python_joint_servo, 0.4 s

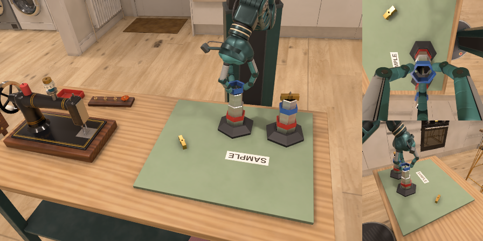R joints 21 0 126 -18 -90 -157, 378 -150 186, 0 0 -100, -65 76 -1, 44, tips 0 -29 152, 27 16 152, -26 15 152. Torso joints 795. Base. Camera 1161 -284 713, -77 -5 -64, 3 99 -11
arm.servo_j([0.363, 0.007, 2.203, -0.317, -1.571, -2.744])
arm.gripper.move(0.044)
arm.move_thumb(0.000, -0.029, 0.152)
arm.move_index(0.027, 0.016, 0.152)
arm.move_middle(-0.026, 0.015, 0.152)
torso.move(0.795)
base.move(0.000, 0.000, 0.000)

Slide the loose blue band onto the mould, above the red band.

arm.servo_j([0.361, -0.044, 2.095, -0.322, -1.418, -2.692])
arm.gripper.move(0.029)
arm.move_thumb(0.000, -0.007, 0.142)
arm.move_index(-0.002, -0.001, 0.136)
arm.move_middle(0.003, -0.001, 0.136)
